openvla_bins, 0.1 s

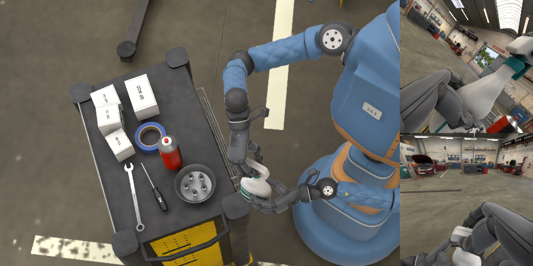R 170 106 1688, 56 61 56, -52 79 -33, 18, tips 17 28 123, 25 61 125, 6 62 125, -14 59 121. L 187 188 1833, -84 -33 43, 49 -79 37, 51, tips 16 -5 124, 26 -72 125, 6 -72 124, -15 -72 121. Camera 2872, -9 -43 -90

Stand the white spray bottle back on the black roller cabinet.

128 128 128 128 128 128 7 128 128 128 128 128 128 128 128 128 128 128 128 128 128 128 128 128 128 140 128 129 128 128 128 128 128 128 128 128 128 128
